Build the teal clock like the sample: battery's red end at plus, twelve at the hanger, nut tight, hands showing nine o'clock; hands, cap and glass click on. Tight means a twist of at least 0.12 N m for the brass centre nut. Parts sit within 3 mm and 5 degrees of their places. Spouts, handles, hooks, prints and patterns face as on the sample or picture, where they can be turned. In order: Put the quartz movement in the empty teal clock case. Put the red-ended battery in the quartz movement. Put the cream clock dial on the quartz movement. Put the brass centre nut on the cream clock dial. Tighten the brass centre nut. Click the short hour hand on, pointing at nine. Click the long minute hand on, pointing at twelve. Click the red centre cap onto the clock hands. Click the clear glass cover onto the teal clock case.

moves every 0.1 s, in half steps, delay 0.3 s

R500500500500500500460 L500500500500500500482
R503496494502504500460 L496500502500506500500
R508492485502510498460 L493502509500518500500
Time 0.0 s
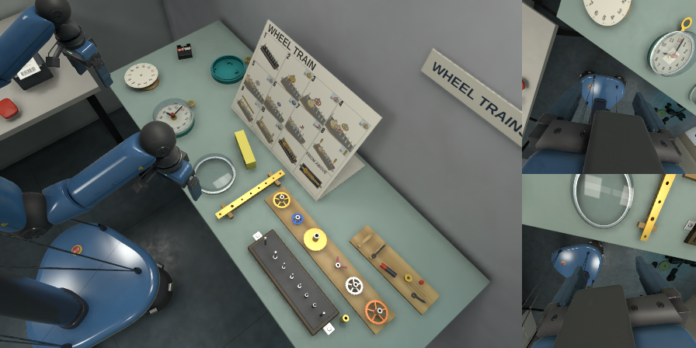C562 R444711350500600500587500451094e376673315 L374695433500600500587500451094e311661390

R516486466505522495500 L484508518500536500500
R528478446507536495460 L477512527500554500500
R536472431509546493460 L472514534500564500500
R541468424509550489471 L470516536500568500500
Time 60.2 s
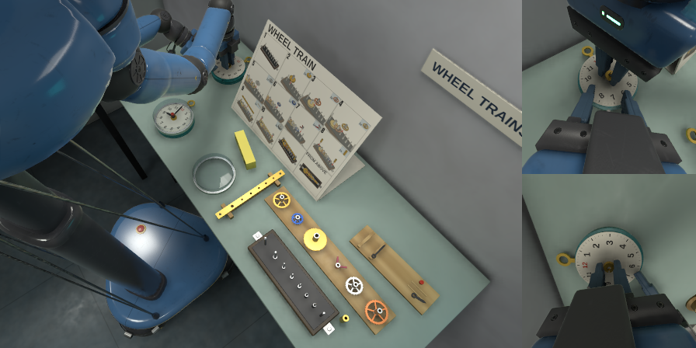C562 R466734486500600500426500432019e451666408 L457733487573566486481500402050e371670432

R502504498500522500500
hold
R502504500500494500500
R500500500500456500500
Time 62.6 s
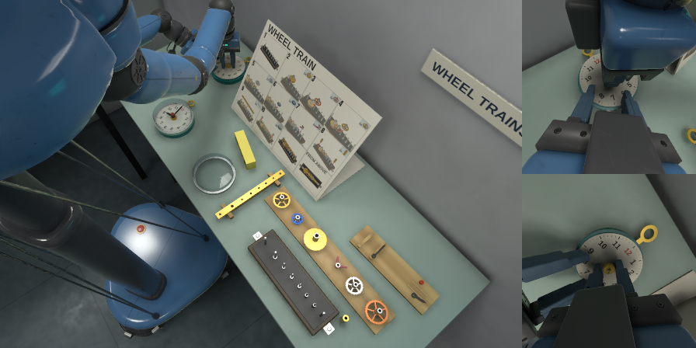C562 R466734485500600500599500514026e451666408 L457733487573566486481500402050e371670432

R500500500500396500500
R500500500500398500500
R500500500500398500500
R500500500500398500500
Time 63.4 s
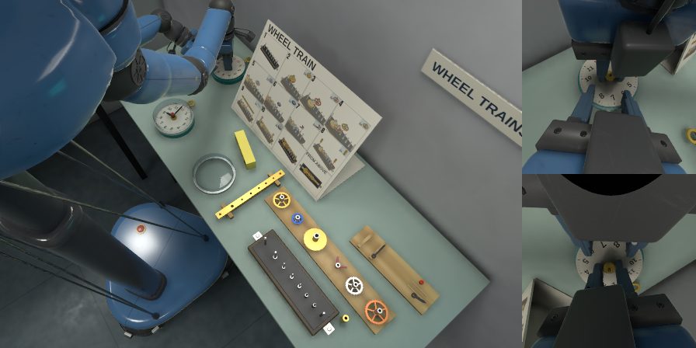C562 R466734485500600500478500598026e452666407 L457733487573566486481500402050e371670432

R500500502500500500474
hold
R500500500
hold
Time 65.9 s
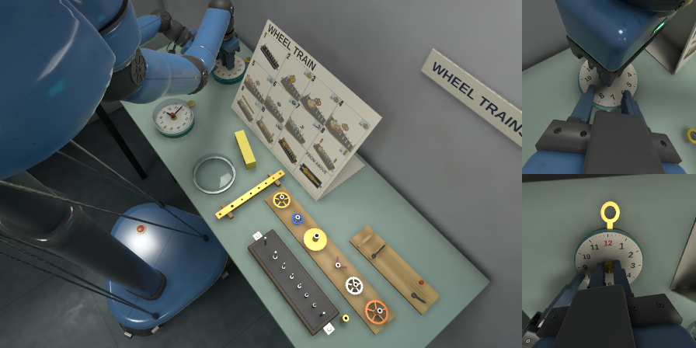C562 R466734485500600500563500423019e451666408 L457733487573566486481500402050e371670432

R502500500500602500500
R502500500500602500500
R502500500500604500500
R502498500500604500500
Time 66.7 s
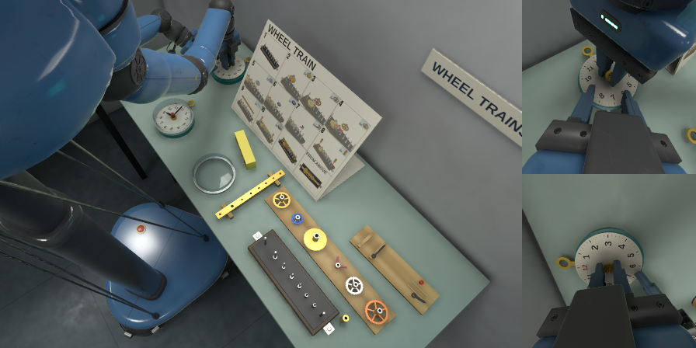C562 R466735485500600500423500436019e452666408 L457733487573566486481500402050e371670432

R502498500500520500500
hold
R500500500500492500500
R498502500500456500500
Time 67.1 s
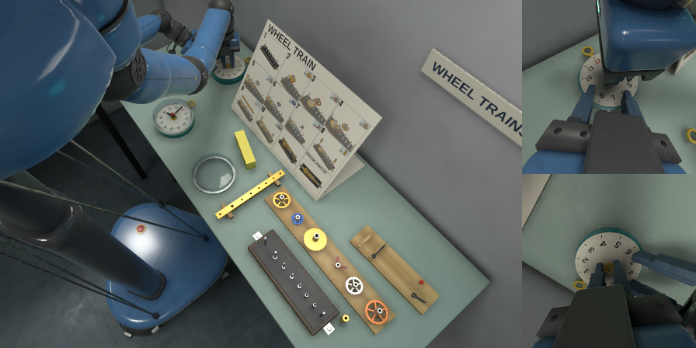C562 R466735485500600500400500495019e451666408 L457733487573566486481500402050e371670432

R498500500500418500500
R498500500500400500500
R500500500500398500500
R500500500500398500500
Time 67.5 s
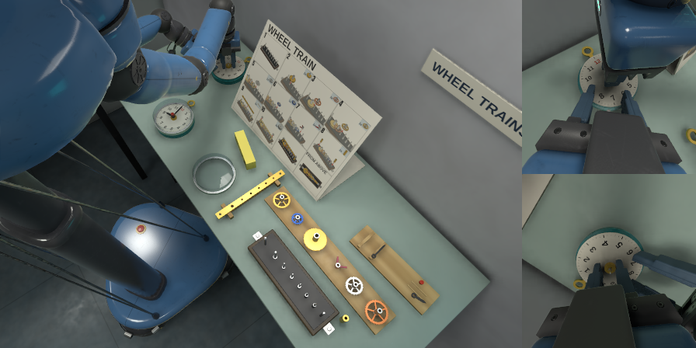C562 R467734485500600500402500483026e452666407 L457733487573566486481500402050e371670432

R502500500500398500500
R500500500500398500500
R500500500500398500500
R500500500500396500500
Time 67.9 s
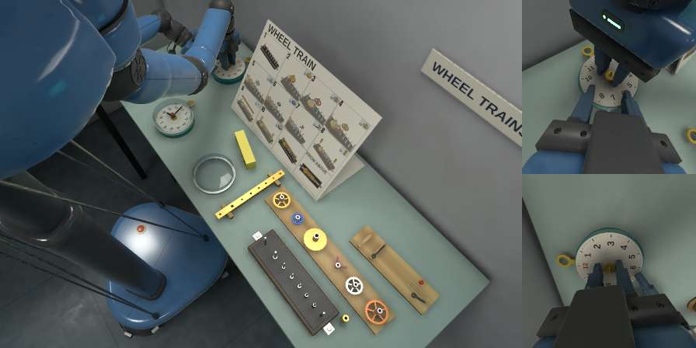C562 R466734485500600500441500419026e451666407 L457733487573566486481500402050e371670432

R500500500500398500500
R500500500500398500500
R500500500500396500500
R500500500500396498500
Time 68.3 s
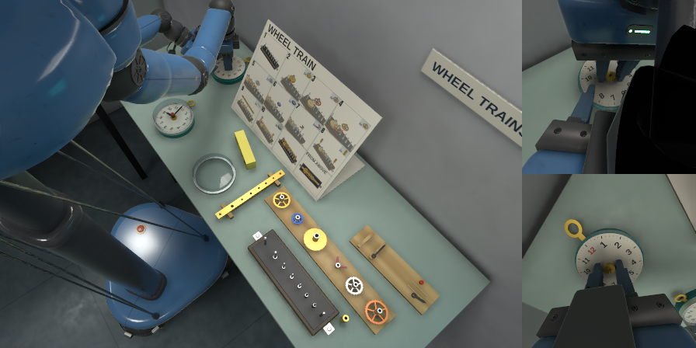C562 R466734485500600500515500401026e452666407 L457733487573566486481500402050e371670432

R500500500500398498500
R500500500500398500500
R500500500500398500500
R500500500500398500500
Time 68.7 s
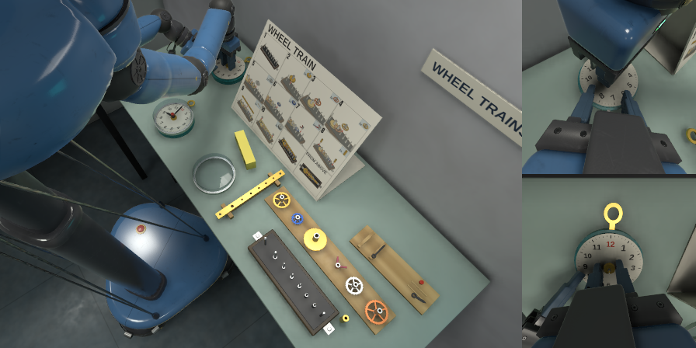C562 R466734485500600500580500441026e451666407 L457733487573566486481500402050e371670432

R500500500498398500500
R500498500500398500500
R500500500500398500500
R500500500500398500500
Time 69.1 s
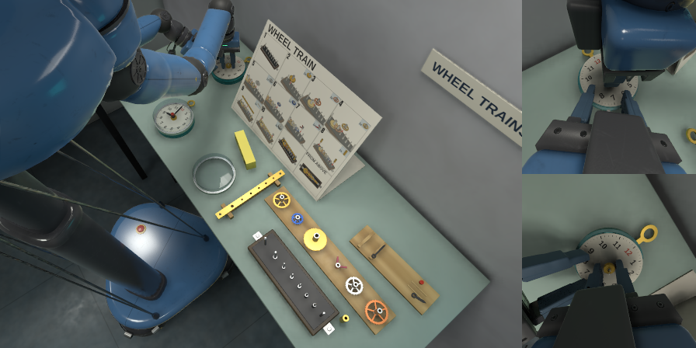C562 R466735485500600500599500514026e451666407 L457733487573566486481500402050e371670432

R500498502500398500500
R502500500500398500500
R502500500500398500500
R500500500500396500500
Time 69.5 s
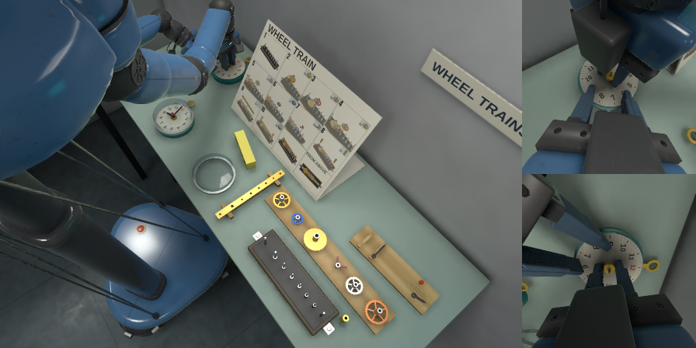C562 R466734485500600500561500579026e452666408 L457733487573566486481500402050e371670432

R498500500500404500500
R500500500500440500500
hold
hold
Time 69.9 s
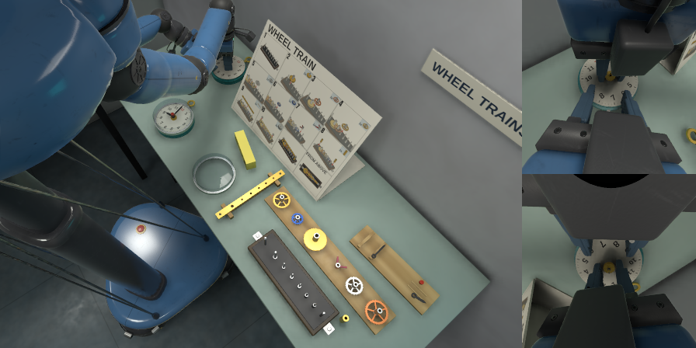C562 R466734485500600500478500598026e452666408 L457733487573566486481500402050e371670432

R500500500500500500474
hold
hold
hold
hold
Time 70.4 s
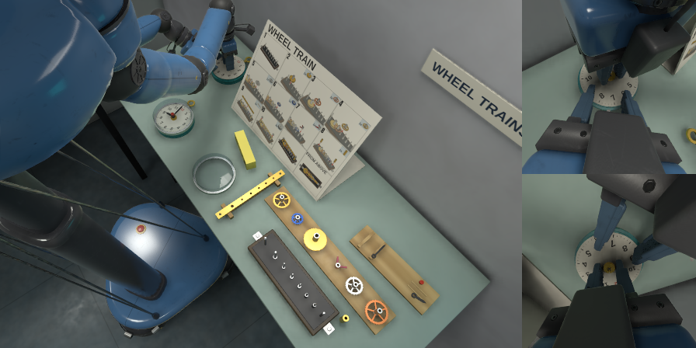C562 R467734485500600500461500592026e452666408 L457733487573566486481500402050e371670432

hold
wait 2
R500500500500544500500 L500508498
R500500500500588500500 L500512498
R500500500500602500500 L498514498
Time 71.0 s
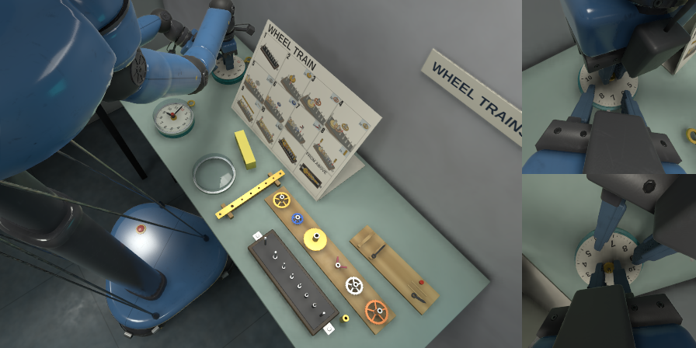C562 R466734485500600500461500592019e452666408 L457733487573566486481500402050e371670432

R500500500500602500500
R500500502500602500500
R500500502500602500500
R500500502500602500500
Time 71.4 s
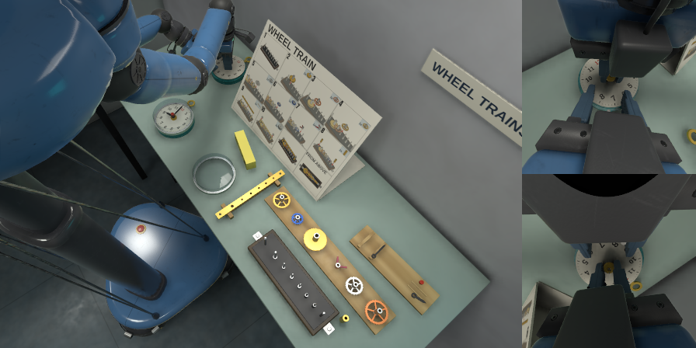C562 R466734485500600500512500599019e452666408 L457733487574566486481500402050e371669433

R500500502500602500500
R500500502500602500500
R500500502500602500500
R500500502500604500500
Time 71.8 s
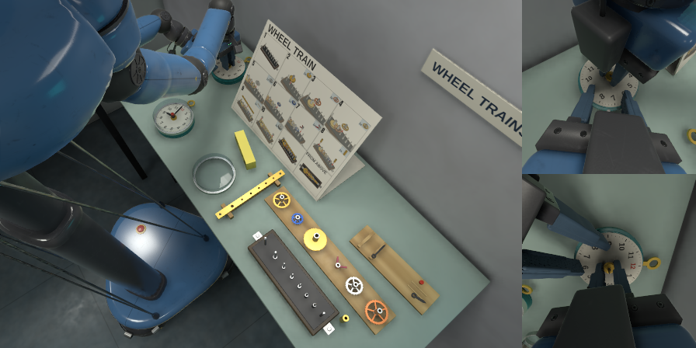C562 R466734485500600500578500562019e452666408 L457733487574566486481500402050e371669433

R500500502500604500500
R500500502500602500500
R502500502500602500500
R502500502500602500500
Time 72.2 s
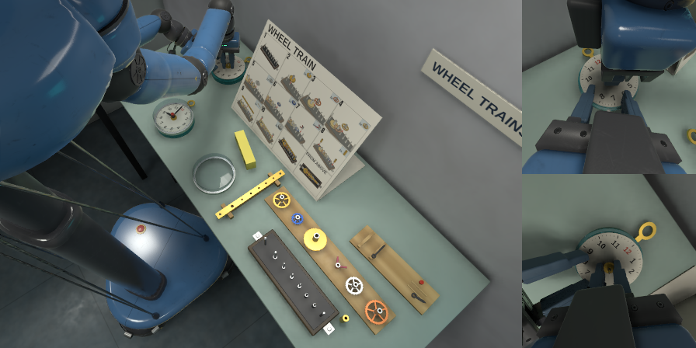C562 R466734485500600500599500489019e451666408 L457733487574566486481500402050e371669433

R502500502500602500500
R502500502500604500500
R502500502500604500500
R502500502500602500500
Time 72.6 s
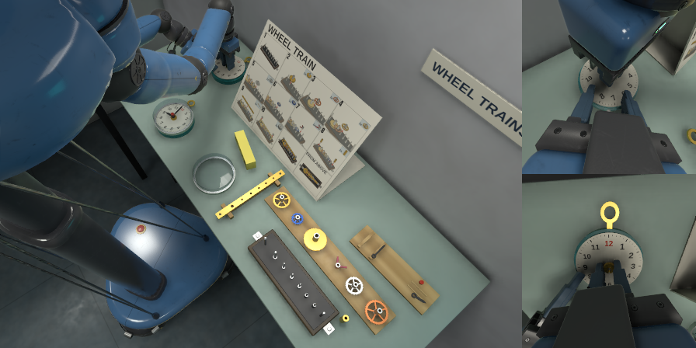C562 R466734485501600500555499417019e451666408 L457733487574566486481500402050e371669433

R502500502500602500500
R502500502500602500500
R502500500500602500500
R502500500500604500500
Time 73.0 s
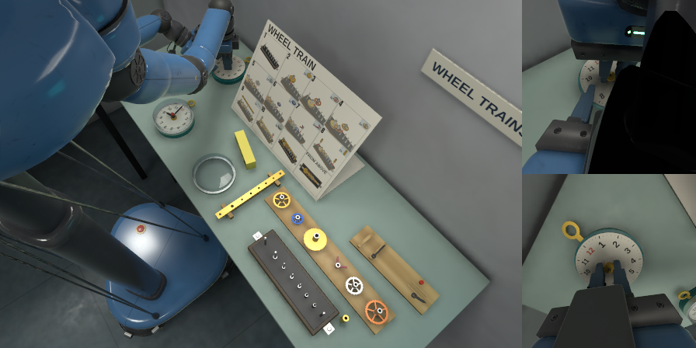C562 R466734485500600500490500400019e451666408 L457733487574566486481500402050e371669433

R502500500500604500500
R502498500500602500500
R502498500500594500510
R500498500500560500507
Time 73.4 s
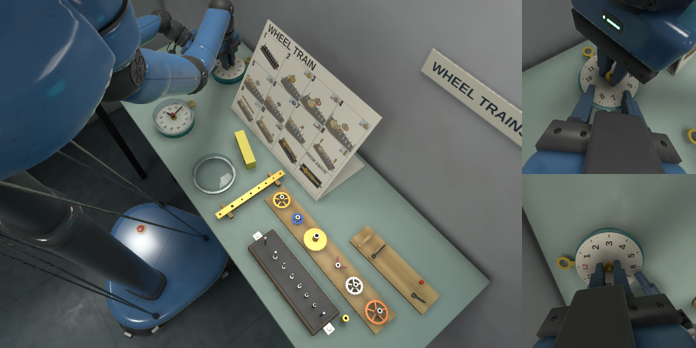C562 R466735485500600500423500436019e451666408 L457733487574566486481500402050e371669433

hold
hold
R500498500500500500500
R500502500
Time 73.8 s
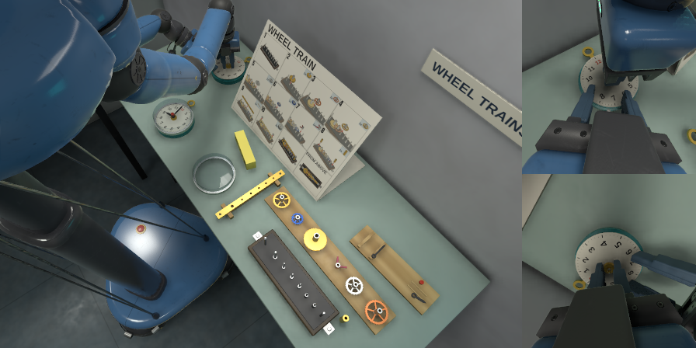C562 R466735485500600500400500495019e451666408 L457733487574566486481500402050e371670433

R500502502500492500500
R502502502500454500500
R502502502500412500500
R500502502498394500500
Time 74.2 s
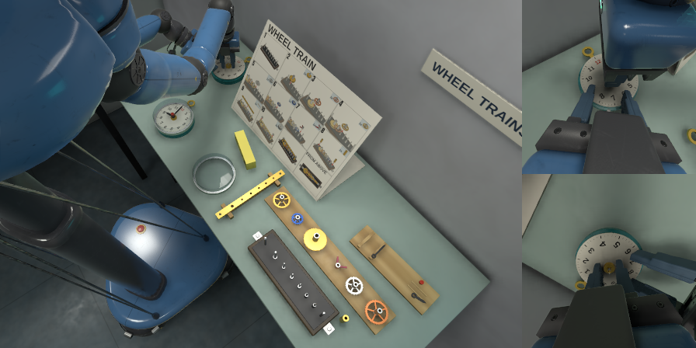C562 R466734485500600500400500497026e451666407 L457733487574566486481500402050e371669433

R500502502498390500500
R500500502500390500500
R500500500500390500500
R500502500500390500500
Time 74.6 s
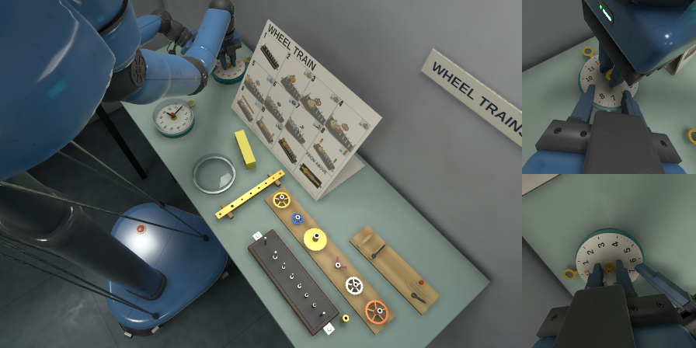C562 R466734485500600500416500445026e451666408 L457733487574566486481500402050e371669433

R500502502500390500500
R502502502500392500500
R502500502498392500500
R500500502498390500500
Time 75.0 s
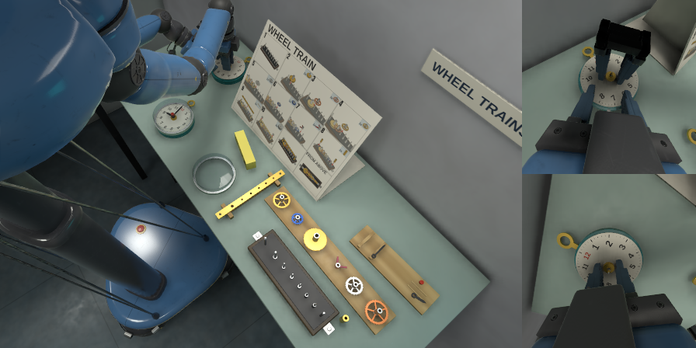C562 R466734485500600500485500401026e451666407 L457733487574566486481500402050e371669433

R500500502500390500500
R500502502500392500500
R500502502500390500500
R500502502500390500500
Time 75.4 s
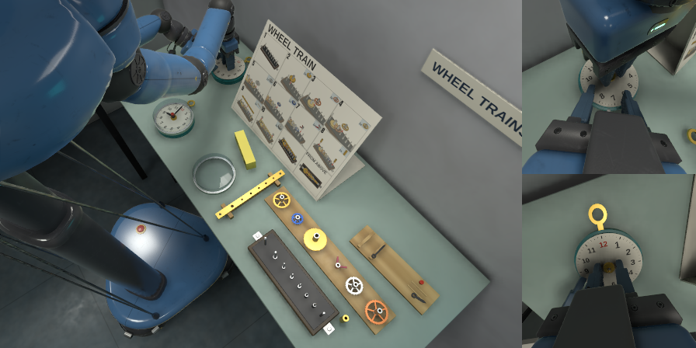C562 R466734485500600500563500422026e452666408 L457733487574566486481500402050e371669433

R502502500500390500500
R502500500498392500500
R500500502498392500500
R500502504500390500500
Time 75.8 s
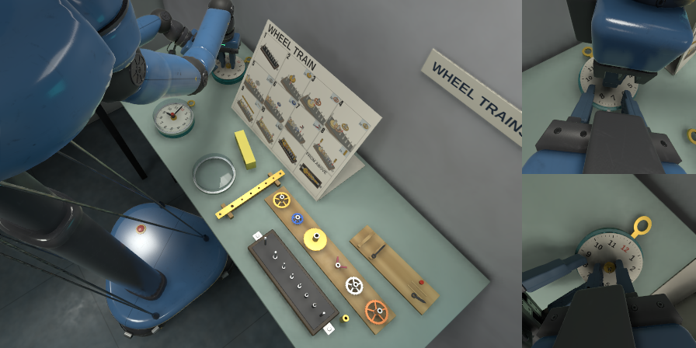C562 R466734485500600500600500494026e451666407 L457733487574566486481500402050e371669433

R500502502500390500500
R500500500500390500500
R500500502500390500500
R502502502500392500500
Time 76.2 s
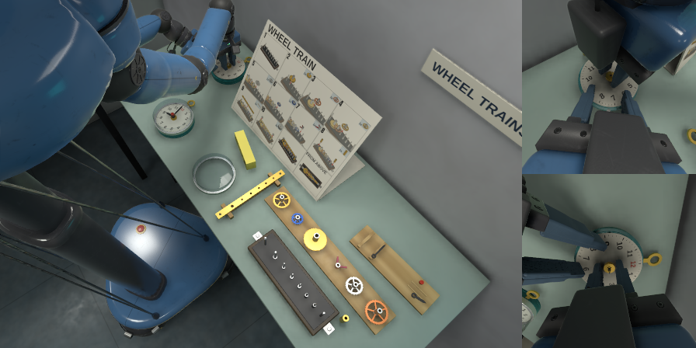C562 R466734485500600500572500570026e452666408 L457733487574566486481500402050e371669433

R502502502500392500500
R500502502500390500500
R500502502500390500500
R500500502500390500500
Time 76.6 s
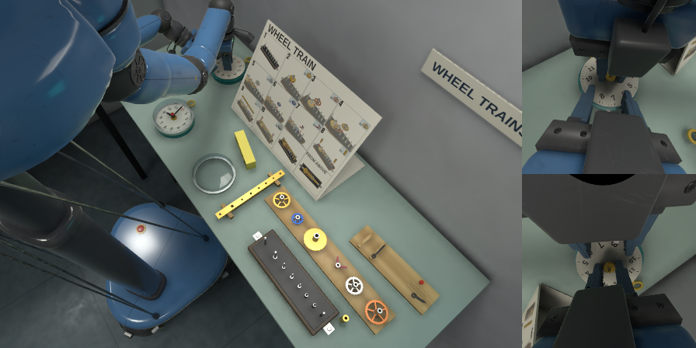C562 R466734485500600500496500600026e452666408 L457733487574566486481500402050e371669433

R500500502500398500500
R500502500500438500500
R502502500500478500500
hold
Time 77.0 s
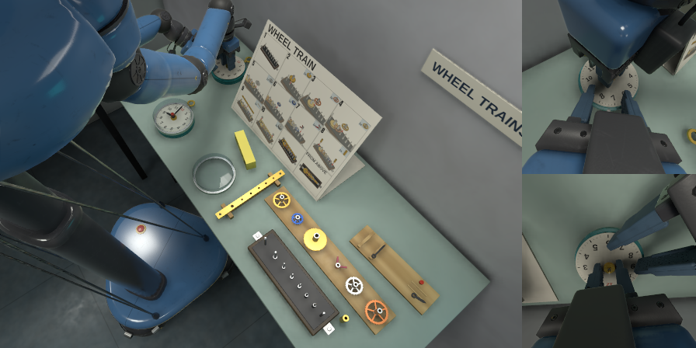C562 R466734485500600500424500564026e451666408 L457733487574566486481500402050e371669433

R500500502500500500474
hold
R500502502
hold
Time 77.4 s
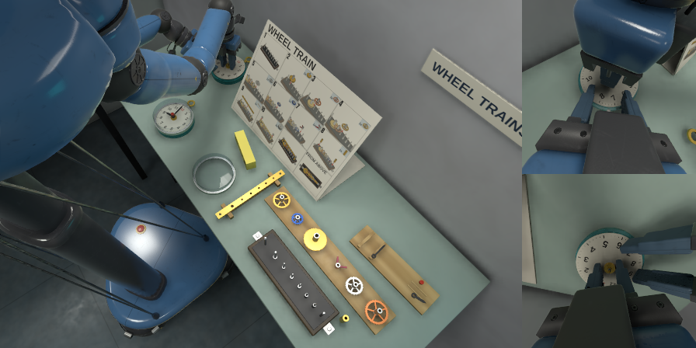C562 R466734485500600500409500540026e451666407 L457733487574566486481500402050e371669433

R502502502500508500500
R502502502500544500500
R502502502500582500500
R502502502500600500500
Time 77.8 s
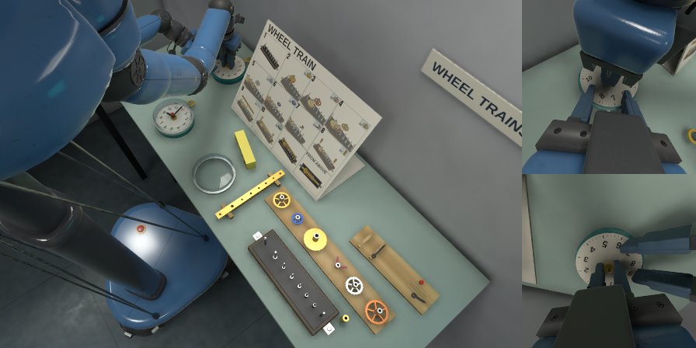C562 R466734485500600500409500540019e451666407 L457733487574566486481500402050e371669433

R502502502500604500500
R502502502500604500500
R502502502500602500500
R502502502500602500500
